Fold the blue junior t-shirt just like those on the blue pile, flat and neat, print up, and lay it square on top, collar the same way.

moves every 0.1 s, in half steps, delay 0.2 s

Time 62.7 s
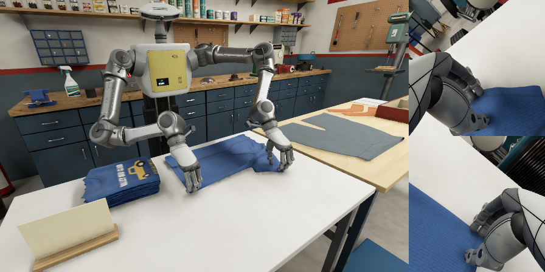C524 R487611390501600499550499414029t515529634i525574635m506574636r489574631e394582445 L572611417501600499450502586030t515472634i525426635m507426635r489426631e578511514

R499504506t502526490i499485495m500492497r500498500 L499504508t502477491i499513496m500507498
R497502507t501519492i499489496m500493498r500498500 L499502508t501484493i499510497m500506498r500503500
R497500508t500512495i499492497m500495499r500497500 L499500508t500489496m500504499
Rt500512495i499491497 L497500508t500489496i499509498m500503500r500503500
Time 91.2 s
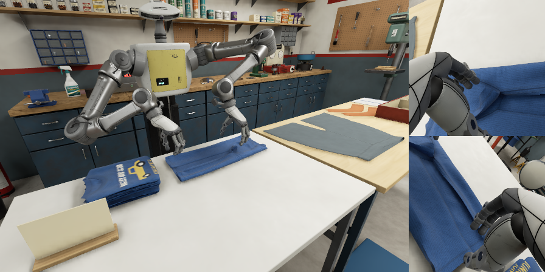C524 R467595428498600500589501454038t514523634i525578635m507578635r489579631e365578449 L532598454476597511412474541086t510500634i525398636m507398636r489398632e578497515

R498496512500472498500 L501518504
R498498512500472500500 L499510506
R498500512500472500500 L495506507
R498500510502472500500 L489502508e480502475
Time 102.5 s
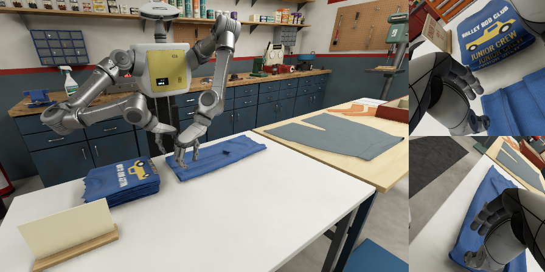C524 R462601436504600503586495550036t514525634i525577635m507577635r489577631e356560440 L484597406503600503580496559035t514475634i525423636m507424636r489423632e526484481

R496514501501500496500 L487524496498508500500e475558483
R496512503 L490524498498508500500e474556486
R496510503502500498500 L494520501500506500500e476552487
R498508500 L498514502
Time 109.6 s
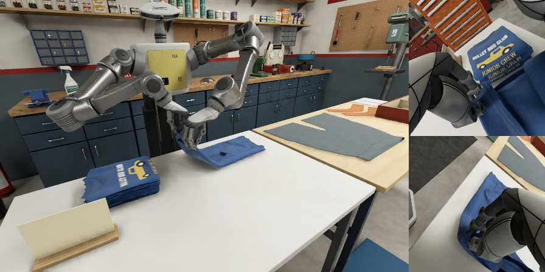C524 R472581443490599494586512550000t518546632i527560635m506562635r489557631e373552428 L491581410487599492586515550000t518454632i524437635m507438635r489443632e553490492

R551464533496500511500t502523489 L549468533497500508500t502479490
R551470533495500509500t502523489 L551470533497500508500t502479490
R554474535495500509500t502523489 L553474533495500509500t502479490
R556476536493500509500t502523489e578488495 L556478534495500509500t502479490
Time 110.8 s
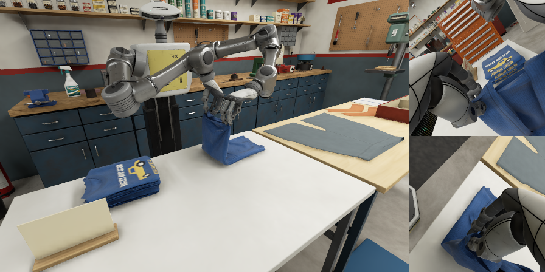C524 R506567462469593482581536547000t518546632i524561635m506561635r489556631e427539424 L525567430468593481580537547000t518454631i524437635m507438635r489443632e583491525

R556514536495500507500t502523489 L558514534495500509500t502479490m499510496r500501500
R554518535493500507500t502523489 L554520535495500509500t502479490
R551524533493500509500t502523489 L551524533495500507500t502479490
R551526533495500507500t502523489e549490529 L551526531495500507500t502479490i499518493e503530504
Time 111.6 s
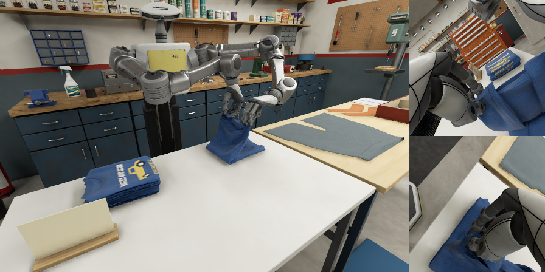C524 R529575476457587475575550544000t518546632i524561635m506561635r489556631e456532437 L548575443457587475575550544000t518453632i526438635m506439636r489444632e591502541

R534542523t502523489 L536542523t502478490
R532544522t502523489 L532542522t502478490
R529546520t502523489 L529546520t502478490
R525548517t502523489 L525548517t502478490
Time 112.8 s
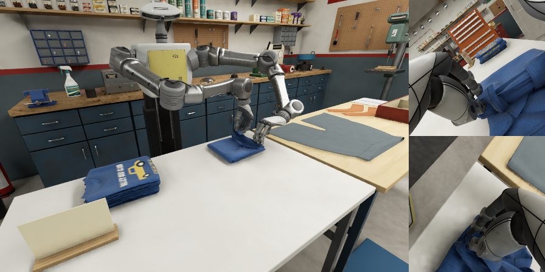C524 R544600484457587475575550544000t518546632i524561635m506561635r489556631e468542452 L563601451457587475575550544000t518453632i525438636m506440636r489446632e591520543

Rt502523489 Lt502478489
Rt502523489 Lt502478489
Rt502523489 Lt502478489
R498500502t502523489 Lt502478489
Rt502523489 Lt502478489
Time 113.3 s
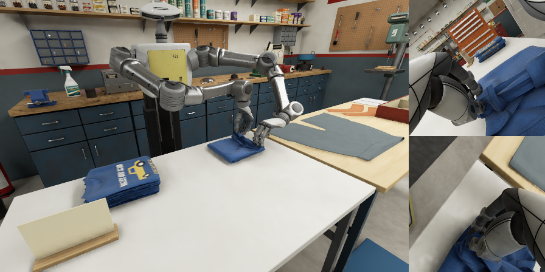C524 R544603485457587475575549544000t518546632i524561635m506561635r489556631e467543452 L563603451457587475575550544000t518453632i525438636m506440636r489446632e591521542

Rt502523489 Lt502478489
Rt502523489 L499500504t502478489
Rt502523489 Lt502478489
Rt502523489 L498500502t502478489
Rt502523489 Lt502478489
Rt502523489 Lt502478489
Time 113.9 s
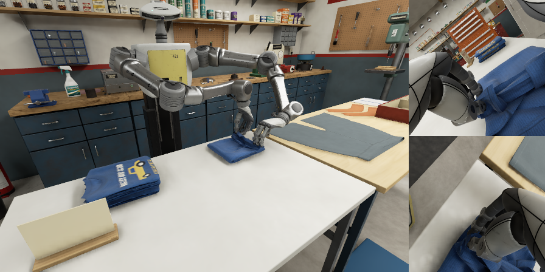C524 R544603484457587475575549544000t518546632i524561635m506561635r489556631e467543452 L563603451457587475575550544000t518453632i525438636m506440636r489446632e591521542

Rt502523489 Lt502478489
R501502504t502523489 Lt502478489
R505506505t502523489e506492501 L505504507t502478489e493508477
R509508507t502523489e508488503 L509508509t502478489
R509510509502500498500t502523489e504492499 L509510509501500496500t502478489
R507510509503500493500t502523489e497496492 L507512509503500492500t502478489
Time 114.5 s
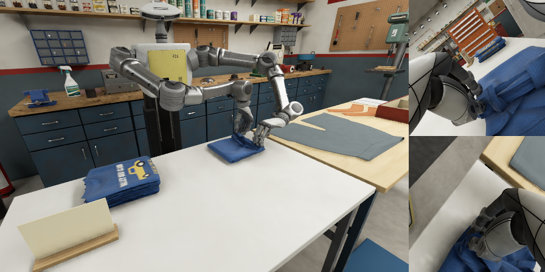C524 R544603485457587475575549544000t518546632i524561635m506561635r489556631e468542452 L563603452457587475575550544000t518453632i525438636m506440636r489446632e591521542

R507506505506500489500t502523489e484506484 L507506507506500489500t502478489
R505504503508500485500t502523489 L505504505508500487500t502478490i497519493
R501502504510500482500t501516493i498487495m500494497r499501500 L503500504510500482500t501484494i498515495m500507497r500498500
R499500504511500480500t500503499i500495498m501498499r499505500 L501500504511500480500t500497499i499507498m501502499r500495500
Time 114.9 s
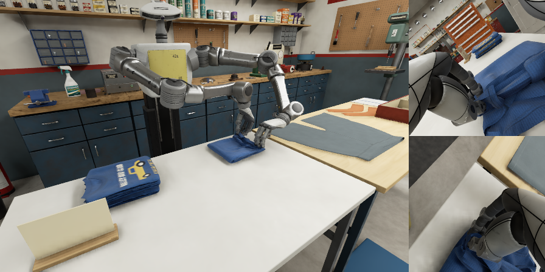C524 R546605486461589477577545545000t518546632i524561635m506561635r489556631e468541451 L565605453461589478577545545000t518453632i525438636m506440636r489446632e591519542

R501500504511500480500t498492502i500502500m501503500r500508500 L501498504511500480500t498508501i500498499m501496499r500493500
R503500504511500480500m501501500r500506500 L503498506511500480500t499506501i500501499m501499499
R505500505511500480500t498489502i500505500m500504500r500506500 L505498505511500480500t498509502i500497500m500496500r500494500
R505502505511500480500t499495500i500502500m500501500r500502500 L505500505511500480500t499505501i500498500
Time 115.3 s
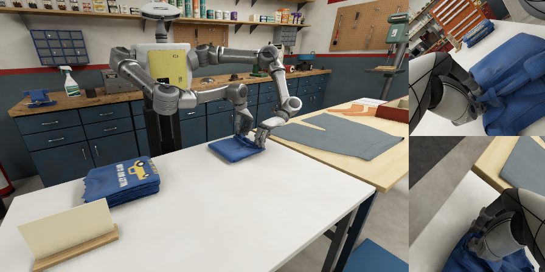C524 R547605486473595484582532548000t518545633i525561635m506562635r488559631e461546447 L566606453472595484582532548000t518454633i525438636m506440636r489443632e591513540

R505502505511500480500t499496500i500504500m500504500r500504500 L505500507511500480500t499506500i500495500m500494500r500494500
R505500507511500480500t500500499i500501500m500501500r500501500 L507500507511500480500t500501500i500499500m500499500r500499500
R507502507511500480500t500497500i500504500m500504500r500504500 L509498509511500480500t500503500i500497500m500497500r500497500e485484464
R509502509511500480500t500499500i500502500m500502500r500502500 L509498509513500480500t500501500m500499500e485488468
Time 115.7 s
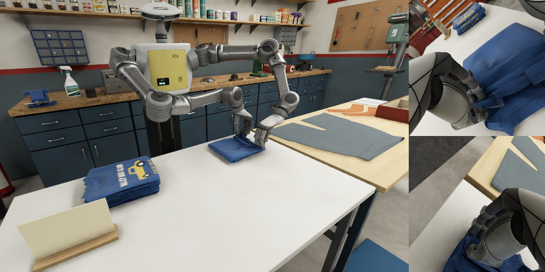C524 R549605487489599493586513550014t516535634i525565635m507565635r489565631e453553444 L567605454489599493586513550013t516464635i525436635m506435635r489435632e590505537

R514502510511500480500t499495500i500505500m500505500r500505500 L514500510513500480500t499504500i500495500m500495500r500495500e485492468
R516502512511500480500t500498500i500502500m500502500r500502500 L516502512511500480500t500501500i500499500m500499500r500499500e485492470
R518502513512500482500t499495500i500504500m500504500r500504500 L518502515509500480500t499503500i500496500m500496500r500496500e485492468
R520502515510500484500t500498500i500501500m500501500r500502500 L518500515510500484500t500501500i500499500m500499500r500499500e485494470
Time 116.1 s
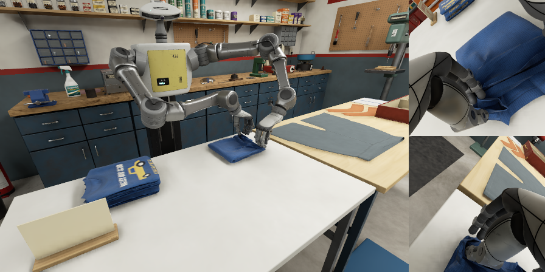C524 R551605489502600501586498550019t516533634i525568635m507568635r488569631e448559444 L570605455502600501586498550018t516466634i525433635m506433635r489432632e588500534

R523502517506500487500t499495500i500504500m500504500r500505500 L520500515508500489500t499504500i500495500m500496500r500495500e491506479
R523502517505500491500t500499500i500501500m500501500r500502500 L525502517505500491500t500501500i500499500m500499500r500499500e496514486
R523500517503500495500t499496500i500505500m500504500r500504500 L527500518503500495500t499504500i500496500m500496500r500496500e499516494
R523498517t500499500i500502500m500502500r500501500 L523496517t500501500i500499500m500499500r500499500e502520500
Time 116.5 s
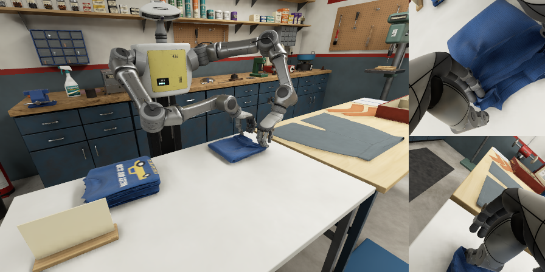C524 R556605491515598509585483550027t515529634i525572635m507572635r488573631e446565447 L574605458515599509585483550024t515469634i525429635m507429635r489429632e587496532

R518492513t499496500i500505500m500505500r500504500 L518490513t499504500i500496500m500496500r500496500e502518500
R514482512t500499500i500501500m500501500r500501500 L514482512t500501500i500499500m500499500r500499500e499508496
R507474507t499496500i500504500m500504500r500504500 L507474509t499504500i500496500m500496500r500497500
R501468504t500498500i500501500m500501500r500501500 L503466504t500501500i500499500m500499500r500499500
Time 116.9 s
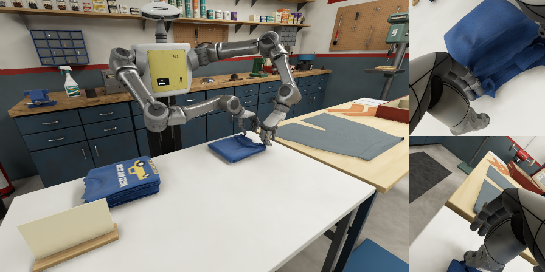C524 R561605494518598511585479549034t515526634i525576635m507576635r488576631e449564449 L580605461518598511585479549030t515472634i525426635m507426635r489425632e589497536

R494462499t499495500i500504500m500505500r500504500 L494462499t499504500i500497500m500496500r500496500e494492489
R490464498t499493500i500506500m500507500r500507500 L490464498t499507500i500494500m500494500r500494500e496502488
R492478499t498490500i500509500m500510500r500510500 L492478499t498510500i500491500m500491500r500491500
Rt499491500i500509500m500509500r500509500 Lt498511499i500489500m500490500r500490500
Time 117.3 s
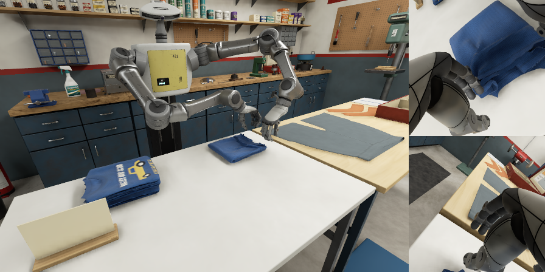C524 R562597495518598511585479549042t514522634i525580635m507580635r488580631e450561448 L580597462518598510584479549037t514475634i525423635m507422635r489422632e589494539

Rm500505500 L501500504t499508499i500492500m500492500r500492500
hold
hold
hold
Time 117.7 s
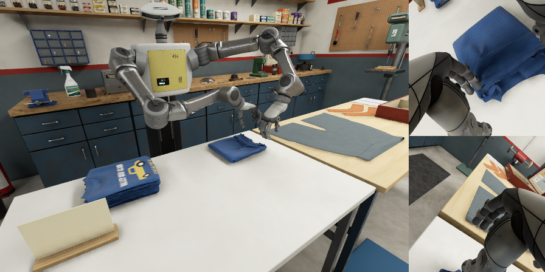C524 R560594494518598511585479549061t512512634i525589635m507590635r488590631e450560447 L579594461518598511585479549058t513486634i525412635m507412635r489412632e589493539

R490496498t501505500i500496500m500496500r500496500 L496500501500500498500
R476492491498500502500t501506500i500495500m500495500r500495500 L492498497
R459488484497500505500i500495500m500495500r500495500 L481496493502500498500
R446484478495500507500t500500499i500499500m500499500r500495500 L473494492502500498500
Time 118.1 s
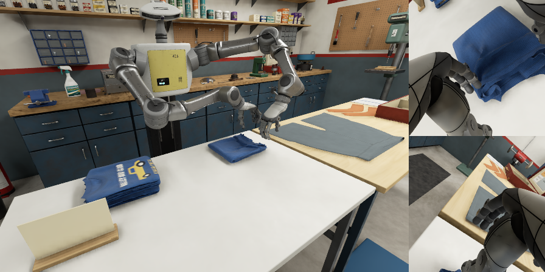C524 R560594494518598511585479549062t512512634i525590635m507590635r488591631e449560446 L579594461518598511584479549063t512489634i525409635m507409635r489409632e589493539

R435484471495500509500t500507500i500496500m500498500 L466494491501500496500
R431486468495500509500t500501500i500499500r500499500 L464496491
R430490466497498508500t500502500i500498500r500499500 L465498493502500498500
R430492466497498507500t500511498i500493499m500495499 L465498497502500498500
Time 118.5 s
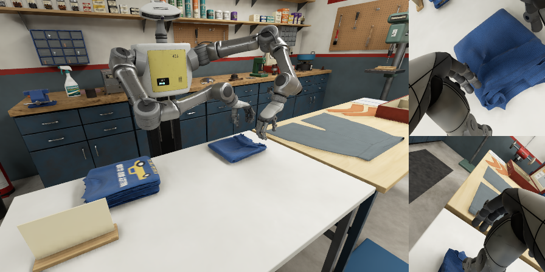C524 R549590488514599508585484549053t513517634i525585635m507586635r488584631e441558439 L574593459520597512584477549063t512489634i525409635m507409635r489409632e587490536

R430496466497500507500t500500501i500499500m500499500 L465498497
R430502464t500498500 L463500497500500498500
R430506464499500504500 L462502500
R430508462499498504500 L460502502
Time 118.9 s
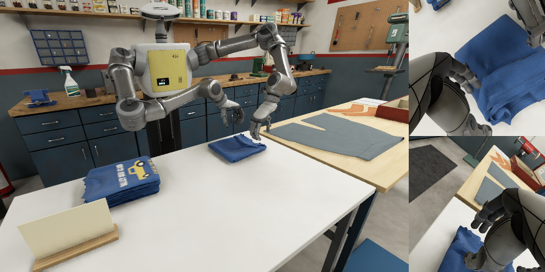C524 R535588481511599506586488550041t514524633i525580635m507582635r488583631e429555431 L567592457522597513583475549063t512489634i525409635m507409635r489409632e585488532

R430510462499500506500t500499500 L457504508
R432514464499500504500 L449508514
R436516465 L448510518
R440518466499500504500 L450512519
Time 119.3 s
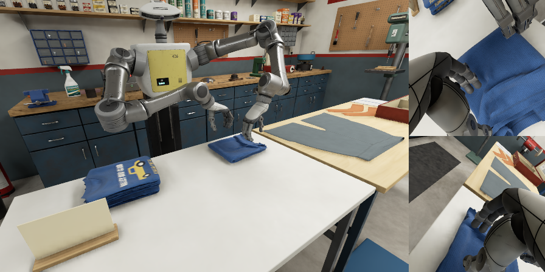C524 R520589472508600505586490550048t513519634i525583635m507583635r488583631e413554426 L558593456523597513583474549063t512489634i525409635m507409635r489409632e583485529

R456514474 L459514520
R472512486 L469516521
R487506496 L481520521
L491522520
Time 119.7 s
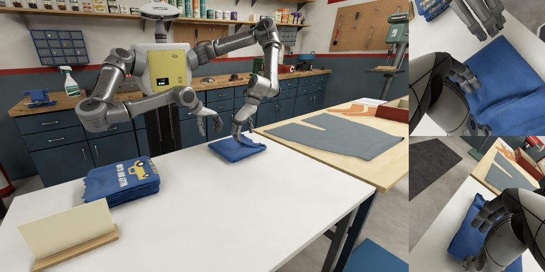C524 R505593463506600504586492550048t513519634i525583635m507583635r488583631e398552424 L546595459523597513583474549063t512489634i525409635m507409635r489409632e581483526

L498522514
L500524512
L502520512
L505514509
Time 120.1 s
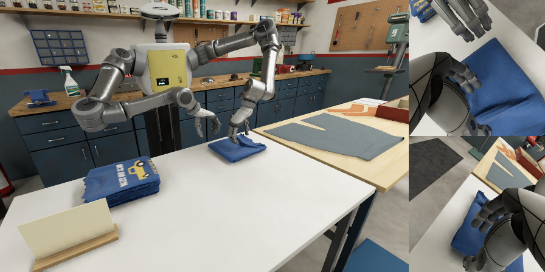C524 R503593462506600504586493550048t513519634i525583635m507583635r488583631e396552424 L543600463523597513583474549063t512489634i525409635m507409635r489409632e581485525

L512508510
L516506512
L522504515
L525502517
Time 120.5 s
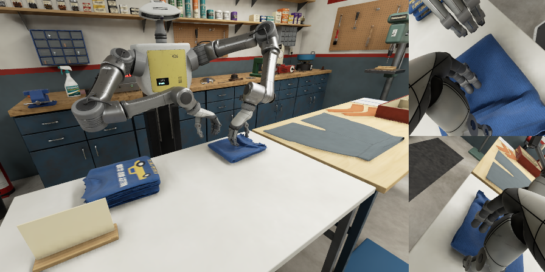C524 R503594462506600504586493550048t513519634i525583635m507583635r488583631e396552424 L544603464523597513583474549063t512489634i525409635m507409635r489409632e582487525

L527502518
L529502520e512526512
L529504520e512530512
L529506520
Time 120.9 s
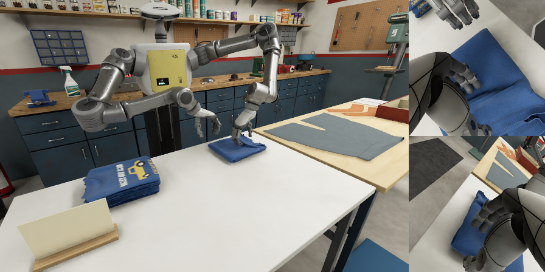C524 R503593462506600504586493550048t513519634i525583635m507583635r488583631e396552424 L549604467522597513583474549063t512489634i525409635m507409635r489409632e584488530

L529506520
L527506518
L527506518
L529506518
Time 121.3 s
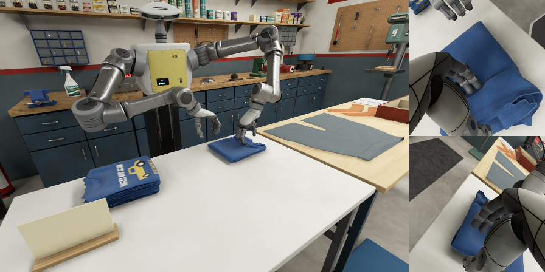C524 R503594462506600504586493550048t513519634i525583635m507583635r488583631e396552424 L555604471522597513583474549063t512489634i525409635m507409635r489409632e588491536

L529506520
L529504520
L529504520
L529504520
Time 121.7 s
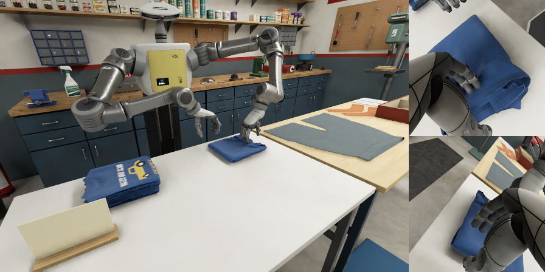C524 R503593462506600504586493550048t513519634i525583635m507583635r488583631e396552424 L561606474522597513583474549063t512489634i525409635m507409635r489409632e590493541

L527502518
L527500516
L523498517
L520496515
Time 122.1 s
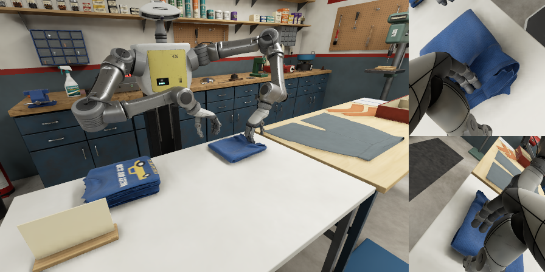C524 R503593462506600504586493550048t513519634i525583635m507583635r488583631e396552424 L567606478522597513583474549063t512489634i525409635m507409635r489409632e591494546

L518490513
L514482510
L507472507
L503466504
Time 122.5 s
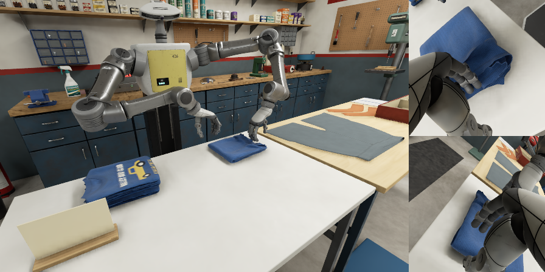C524 R503594462506600504586493550048t513519634i525583635m507583635r488583631e396552424 L572605480522597513583474549063t512489634i525409635m507409635r489409632e592494550

L500478502
hold
hold
hold
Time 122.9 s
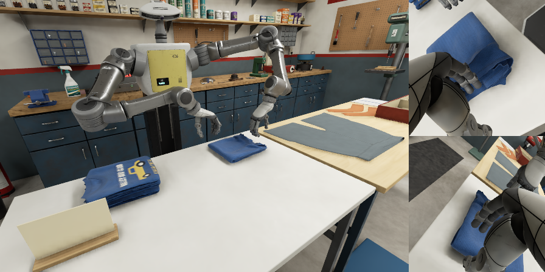C524 R503593462506600504586493550048t513519634i525583635m507583635r488583631e396552424 L573599481523597513583474549063t512489634i525409635m507409635r489409632e592490553

R506502501 L498500500
R512502498 L495498497
R521502495 L495498491
R529502492498500502500 L492498485
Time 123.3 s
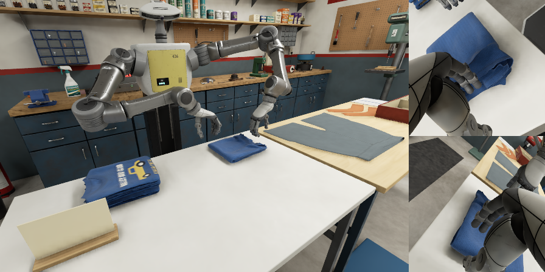C524 R504594462506600504586493550048t513519634i525583635m507583635r488583631e397552424 L573599481523597513583474549063t512489634i525409635m507409635r489409632e592490552

R534506487 L491498481
R538508484498500502500 L491500477
R540508484 L489500477
R538510484496500501500 L487500478
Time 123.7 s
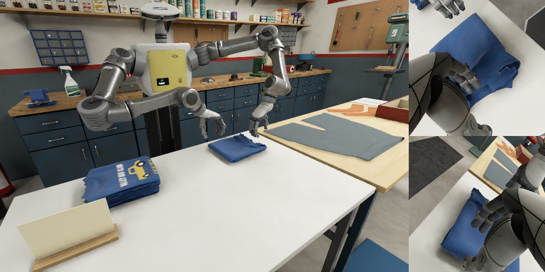C524 R509594460505600503586494550048t513519634i525583635m507583635r488583631e402551424 L571598478523597513583474549063t512489634i525409635m507409635r489409632e591490549

R534512485496500503500 L489502479500500500500
R530512485 L491506479
R530516485 L493510481
R528520484498500500500 L491514483
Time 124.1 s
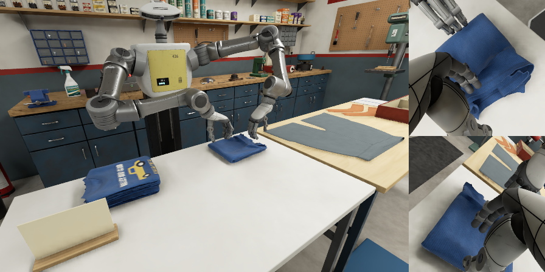C524 R518597455503600502586496550048t513519634i525583635m507583635r488583631e410550424 L568598471523597513583474549063t512489634i525409635m507409635r489409632e590490544

R524524486 L494516487
R521524489498500502500 L497518492
R513524494 L500516498
R506524499 L502516502
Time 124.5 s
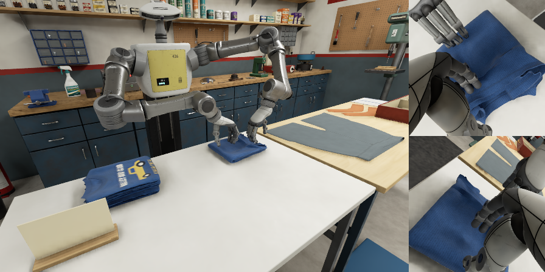C524 R524601451502600502586497550048t513519634i525583635m507583635r488583631e416550425 L567601467523597513583474549063t512489634i525409635m507409635r489409632e589493539

R500524502 L501516504
R500524502 L501516504
R500520502 L500514502
R500516502 L502514502
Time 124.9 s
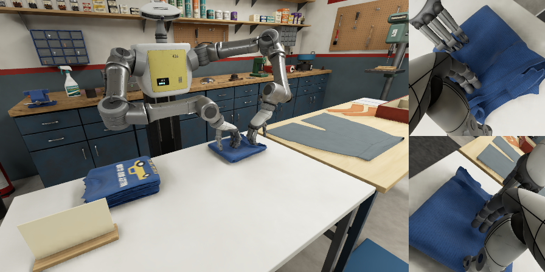C524 R525606449501600501586498550048t513519634i525583635m507583635r488583631e418552426 L567604466522597513583474549063t512489634i525409635m507409635r489409632e589495538

R501512504 L503510504
R501510504 L503506506
hold
L501502504
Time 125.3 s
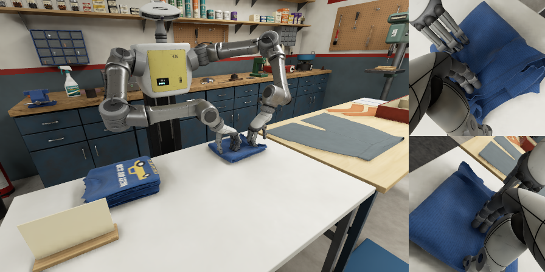C524 R525609449501600501586498550048t513519634i525583635m507583635r488583631e418554427 L567607466522597513583474549063t512489634i525409635m507409635r489409632e589497537

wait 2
Rt500499501
hold
L503502504
R499504504t500498500m499500500 L505502505
L507502507
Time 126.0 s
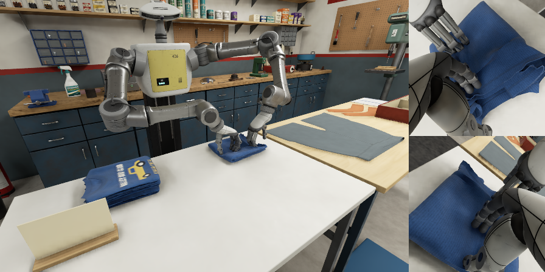C524 R525610449502600501586498550047t513519634i525583635m507583635r488583631e418554427 L567607466522597513583474549063t512489634i525409635m507409635r489409632e589497537

L509502507m499500500
Ri501501500 L511502508
R500504502 L511502508
L509502509
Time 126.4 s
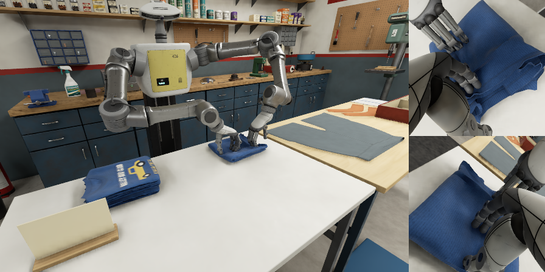C524 R525610449502600501586498550048t513519634i525583635m506583635r488583631e418555427 L568607467522597513583474549064t512489634i525409635m507409635r489409632e589498538

Rt500498500 L509500509
Rm501500501 L511500508
L511502508m501500500
L511500508
